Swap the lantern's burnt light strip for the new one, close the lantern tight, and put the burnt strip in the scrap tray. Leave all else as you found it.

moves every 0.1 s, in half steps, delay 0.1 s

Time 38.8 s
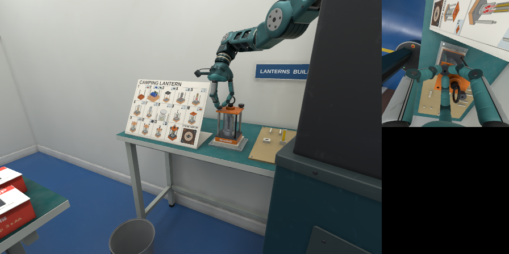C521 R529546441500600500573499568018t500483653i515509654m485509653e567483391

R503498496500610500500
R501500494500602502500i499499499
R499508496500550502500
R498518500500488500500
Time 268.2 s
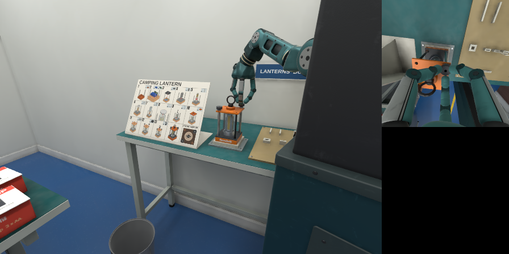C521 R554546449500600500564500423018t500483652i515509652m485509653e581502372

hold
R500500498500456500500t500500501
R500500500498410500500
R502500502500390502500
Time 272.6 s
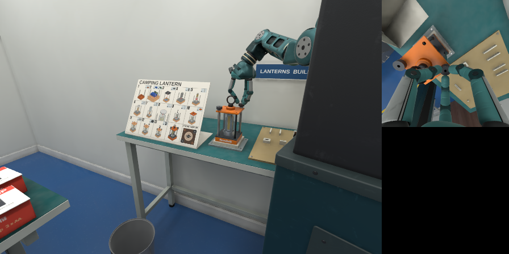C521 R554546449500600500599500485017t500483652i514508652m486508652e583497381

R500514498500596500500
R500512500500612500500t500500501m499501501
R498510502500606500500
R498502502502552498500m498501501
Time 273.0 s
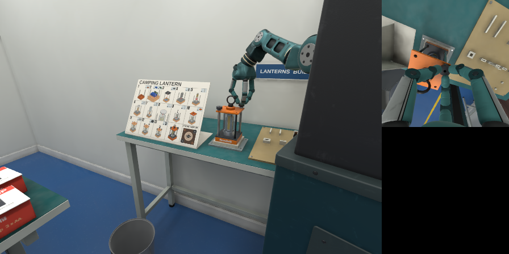C521 R554547448500600499567500426017t500482653i515508652m487508652e581502372

R500494502502492498500t500501500m498501501
R500494502500438500500
R500496500500404500500
R502496500500392500500m501500500
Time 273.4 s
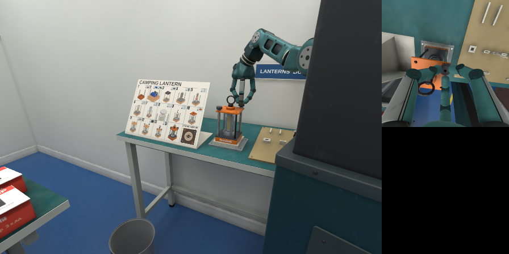C521 R554546448500600499579499438017t500483653i515508652m485509653e582501376

R502498502502398500500
R500508502502450502500
R500518502500512502500
R500514500500564500500
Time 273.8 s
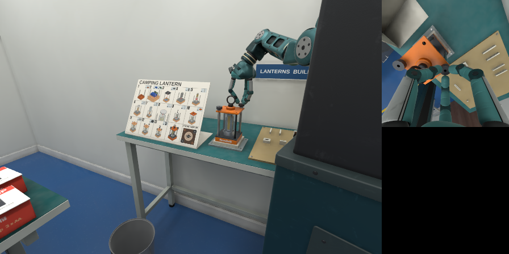C521 R554546448500600500599500485017t500484653i514508652m486508652e583497381

R500512498500598498500
R500512500500612500500t500499500
R500510500500604500500
R500502500500552500500i500500501m499500501
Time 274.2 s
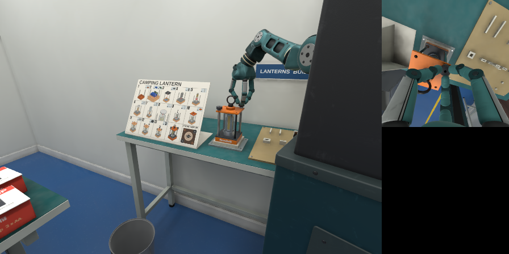C521 R554547448500600500567500426017t500483652i514508652m486508652e581502372

R500494500500492500500
R500494500500438498500
R500496500500404498500
R502496502502390500500
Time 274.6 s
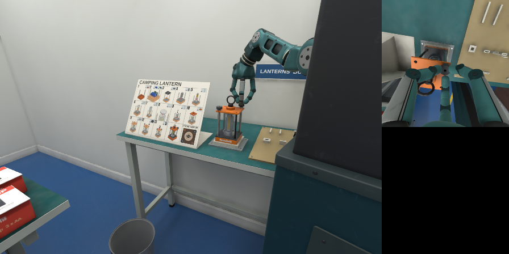C521 R554546448501600499579499438018t500483653i515508653m485509653e582500376

R502498502502400502500
R500508502500450502500i500500499
R500518502500512502500
R500516500500564500500
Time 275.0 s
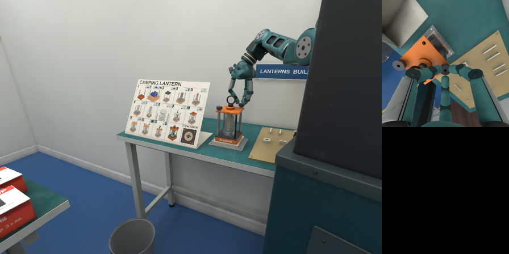C521 R554547449500600500599500486018t500483652i514508652m485509653e583497381

R500512498500598498500t500501500
R500510498500612500500i501500501m501499499
R500508500500604500500
R500500500500552500500
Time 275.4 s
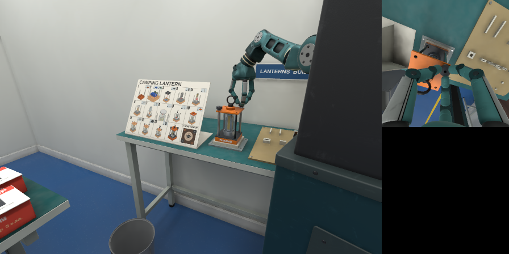C521 R554547448500600500568500426018t500482653i515509652m485509652e581502372

R500492500500500500500
R500492500502484500500
hold
hold
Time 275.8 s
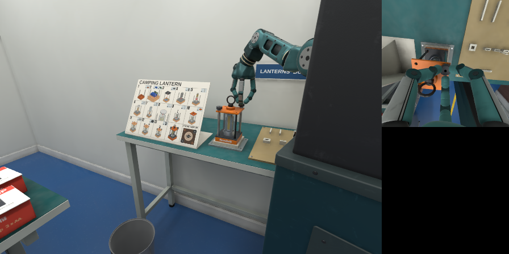C521 R554546448500600500563500422018t500483653i515509653m485509652e581503372

R500498500
R500498500500494500500
R500500500498454500500
R502500500498412498500
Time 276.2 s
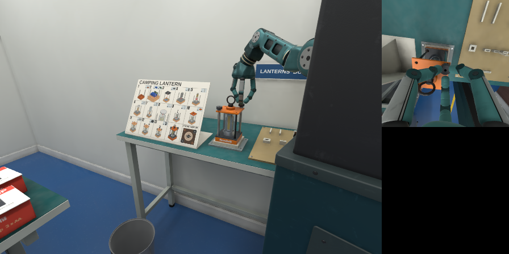C521 R554545448500600500567500426017t500483653i515509653m485508652e582502373

R502500502500392500500
R500502502500398502500
R500510502500450502500
R500516502502512500500
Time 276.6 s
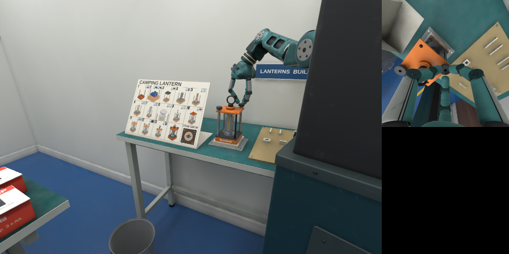C521 R554546448500600500599500487017t500483653i515509653m485508652e583496382

R500514498500566500500m500500501
R500512498500598500500
R500512500500610500500
R500512500500604500500i499499500
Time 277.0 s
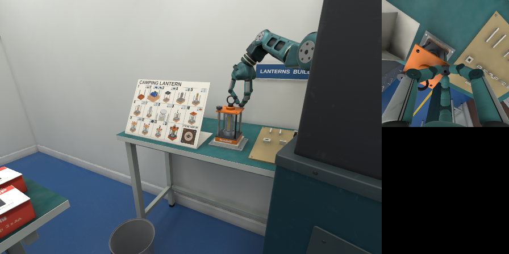C521 R554547448500600500581500441017t500483653i515509653m486508652e582501374

R500502500500554500500
R500494500500492498500
R500494500500438498500i499499499m499501501
R500496500500404500500
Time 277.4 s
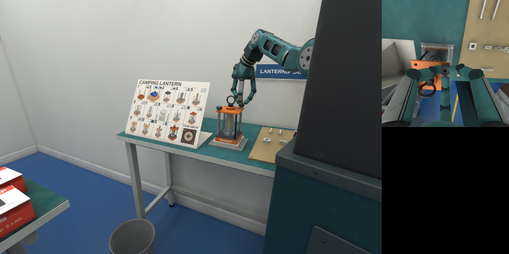C521 R554546448500600499566499425017t500483653i515508653m485508653e582502373

R502496502502390500500
R502498502502398502500
R500508502500450502500
R500518502500512500500
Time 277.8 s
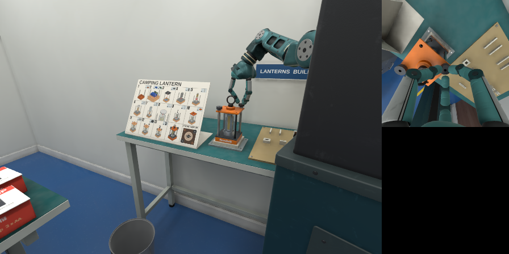C521 R554546448500600500599500488017t500483653i514508652m485509653e583496382

R500516500500566500500
R500512498500598500500t500499500i501501501m501500499
R500512498500612500500
R500510500500604500500i502501502
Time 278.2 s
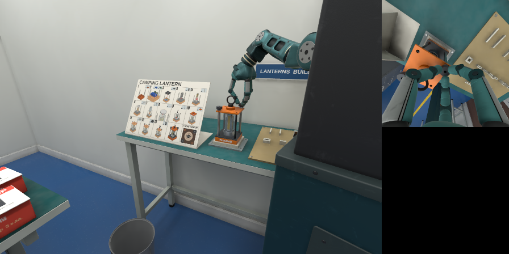C521 R554547448500600500581500441017t500483652i514508651m485509652e582502374

R498502500500552500500
R498492500500492500500m501499500
R500494500500438498500
R502496500500404500500
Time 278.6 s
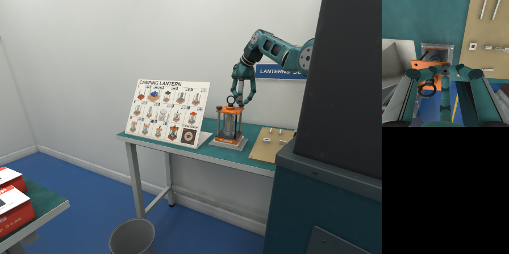C521 R554546448500600500566500425018t500483652i515509653m485508652e582502373

R502498500500390500500
R500500502502398500500i499500499
R500508502502450502500
R500516502500512502500
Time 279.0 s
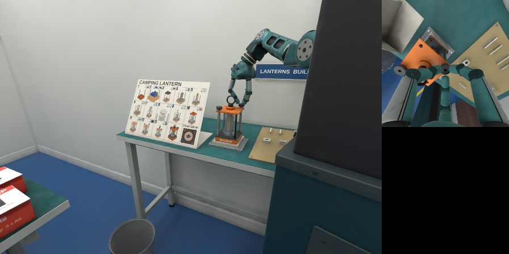C521 R554546448500600500599500488017t500483652i515509653m486508652e583496381

R500514500498566500500m499500501
R500514498500598498500
R500512500500610500500t500501500
R500510500500604500500
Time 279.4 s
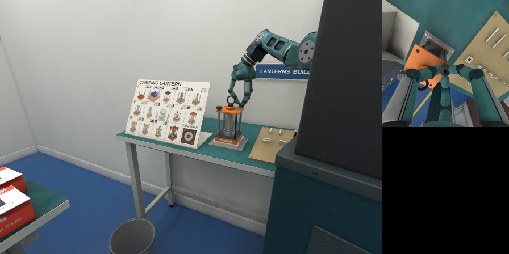C521 R554547448500600500581500441017t500482652i515509652m487508651e582501374

R500502502502554500500m498501502
R500494502502492498500
R500494500500438498500m498501502
R500496500500406500500
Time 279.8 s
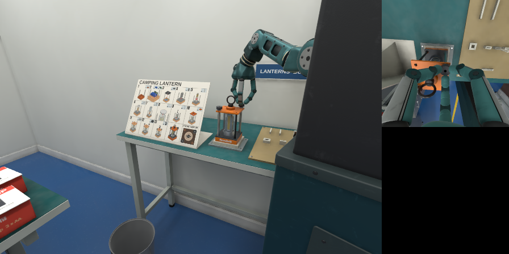C521 R554546448501600500566499425017t500483652i515509652m485509653e582502373

R502496502500390502500m500500499
R502500502502398502500
R500508502502450502500
R500518502500512500500
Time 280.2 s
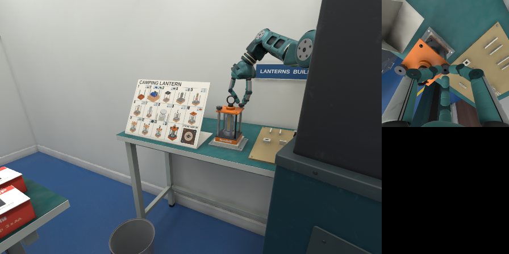C521 R554546448500600500599500487017t500484652i515509652m485509652e583496381

R500514500500564498500
R500512498500598498500t500499500
R500512498500612500500m501499501
R500508500500604500500
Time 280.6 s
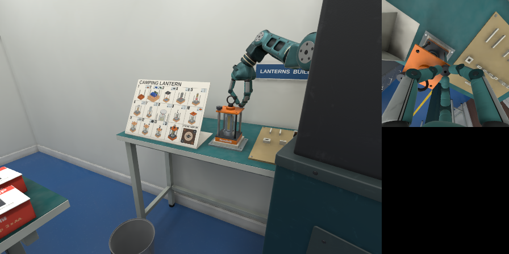C521 R554547448500600500581500441017t500483652i515509652m485509652e582502374

R500500500500552500500
R500492500500492500500t500499501
R500492500500438500500
R500496500500406500500
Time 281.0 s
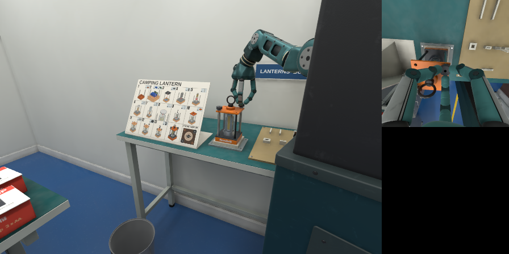C521 R554546448500600499566499425018t500482653i515509652m486508653e582502374

R502498502502392500500t500501500
R502500502502398500500
R500508502502450502500
R500516502500512502500
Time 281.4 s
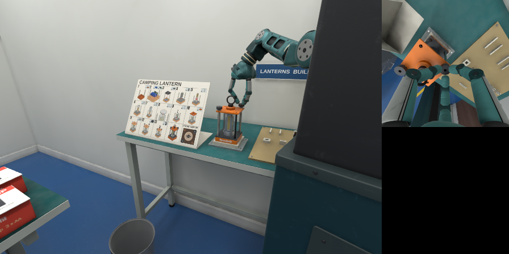C521 R554546448500600500599500487017t500483653i515509652m486508653e583496381

R500514500500564500500
R500514500500596498500m499500500
R500514500500612498500
R500510500500606500500
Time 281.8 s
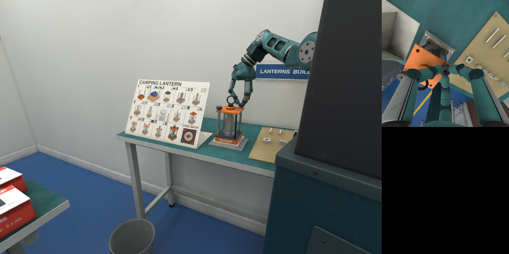C521 R554547448500600500581500441017t500483653i515509652m486508652e582501374

R500502500500552500500
R500494500500490500500
R500492500500438500500m499501501
R500496500502406500500
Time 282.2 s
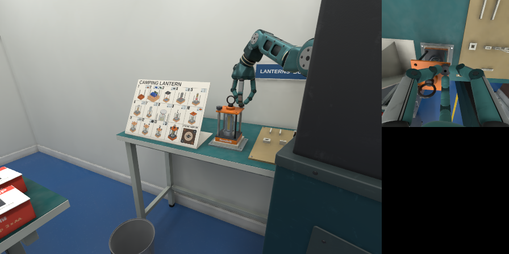C521 R554546448500600499567499425017t500483653i515509652m485508652e582502374

R502498502502392500500
R500500502500398500500
R499508504500450500500m501500500
R500516502500512500500
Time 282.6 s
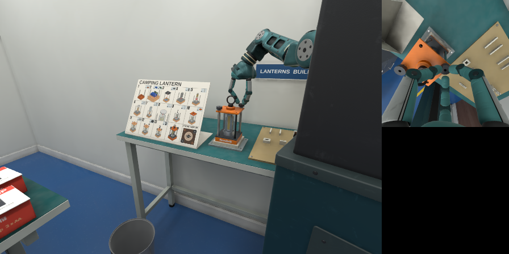C521 R554546448500600500599500487018t500483653i515509652m485509653e583496382

R502514498500564500500
R502512498500598500500
R500512498500612500500
R500510500500604500500
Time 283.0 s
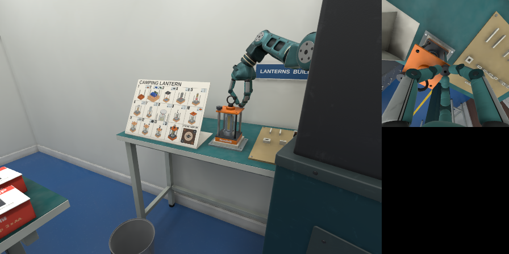C521 R554547448500600499581500441018t500483653i515509652m485508652e582501374

R500500500502552500500
R500492500502500498500
R500492500500484498500i499500501
Rt500501499
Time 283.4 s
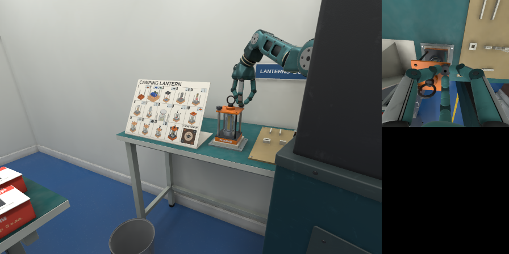C521 R554546448500600500561500421018t500483653i515509652m485508653e581503372

Ri499500500
hold
R500498500500494500500
R500500500500454500500
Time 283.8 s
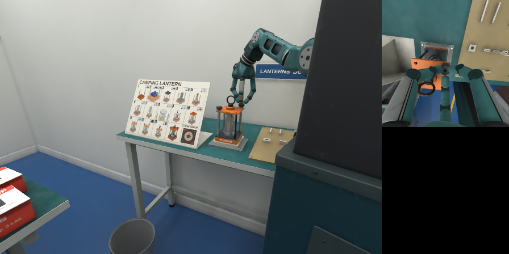C521 R554546448500600500563500422016t500484652i514508653m486508653e581502372

R500502502500412500500
R502500502500392500500
R502500502500398502500
R500508502500450502500
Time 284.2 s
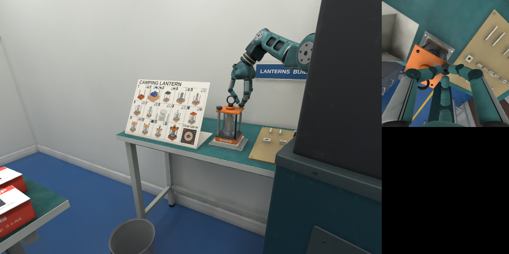C521 R554546448501600500597499474016t500484652i514508653m486508653e583497381

R500518500500512502500
R500516498500566500500
R500514498500598498500t500499501i501500500
R498514500500612498500
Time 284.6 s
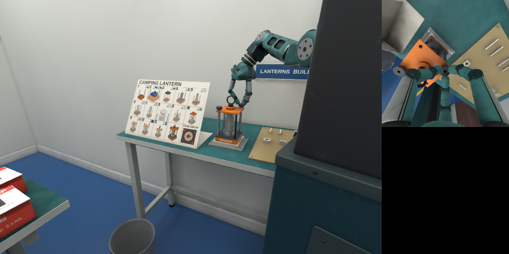C521 R555547448500600500591500458016t500483652i514508652m486508652e583500376

R498512502500604500500
R498502502502552500500m498501501
R500494502502492500500m498501502
R500494500500438500500
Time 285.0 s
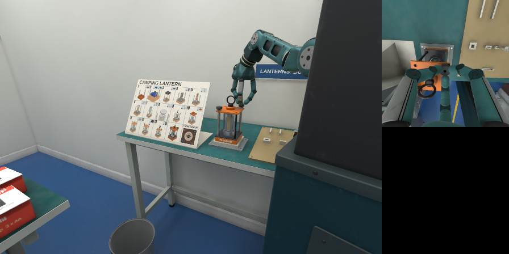C521 R554546448500600500559500419017t500483653i515509653m486508652e581503372

R500496500500404500500
R502498500500390500500m501500500
R502500502502398500500m501499499
R500508502502450502500
